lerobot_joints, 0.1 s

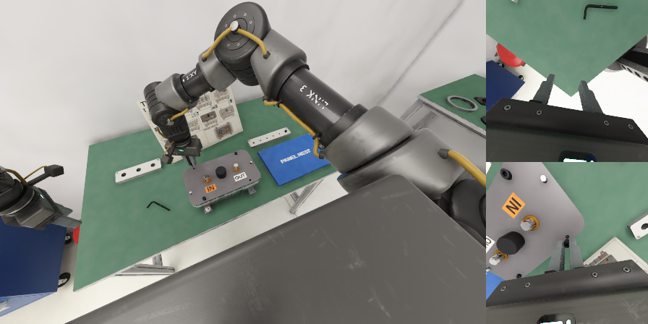R joints 104 -10 -126 79 -54 20 -152, 530 22 137, 0 0 -100, 44 90 0, 11. L joints 114 56 -123 122 -72 5 95, 430 380 192, 0 -1 -100, -85 -53 0, 48. Torso joints 801. Base. Camera 116 -27 666, 53 -22 -82, -38 -92 0
{"right_j1.pos": 103.6, "right_j2.pos": -10.0, "right_j3.pos": -126.0, "right_j4.pos": 79.1, "right_j5.pos": -53.9, "right_j6.pos": 20.2, "right_j7.pos": -152.3, "right_grip.pos": 10, "left_j1.pos": 114.0, "left_j2.pos": 55.8, "left_j3.pos": -123.0, "left_j4.pos": 121.8, "left_j5.pos": -72.0, "left_j6.pos": 4.8, "left_j7.pos": 94.8, "left_grip.pos": 43, "t1.pos": 801.1, "forward.pos": 0.0, "left.pos": 0.0, "turn_left.pos": 0.0}

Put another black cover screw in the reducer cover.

{"right_j1.pos": 102.2, "right_j2.pos": -10.9, "right_j3.pos": -127.1, "right_j4.pos": 77.9, "right_j5.pos": -53.7, "right_j6.pos": 19.4, "right_j7.pos": -152.6, "right_grip.pos": 0, "left_j1.pos": 114.0, "left_j2.pos": 55.8, "left_j3.pos": -123.0, "left_j4.pos": 121.8, "left_j5.pos": -72.0, "left_j6.pos": 4.8, "left_j7.pos": 94.9, "left_grip.pos": 43, "t1.pos": 801.0, "forward.pos": 0.0, "left.pos": 0.0, "turn_left.pos": 0.0}
